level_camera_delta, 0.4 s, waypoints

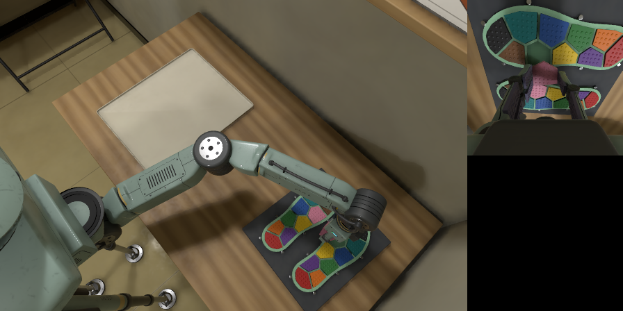R 274 895 160, -1 100 -1, -74 -1 -68, 46. Base. Camera 962, 0 91 40, 100 0 0

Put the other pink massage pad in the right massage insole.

R528512487501507499490 B500500500
